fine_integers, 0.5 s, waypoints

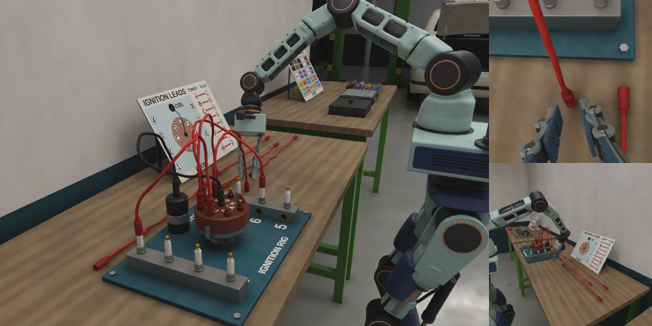R 547 137 873, -13 40 -91, 95 31 0, 25. Base. Camera 94 1140 1328, 39 -85 -36, -91 -42 0
54719,13728,87318,-16218,-22399,-3659,2470,0,0,0

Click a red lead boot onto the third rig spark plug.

54284,15332,85315,-16252,-22424,-3685,2471,-3,16,1
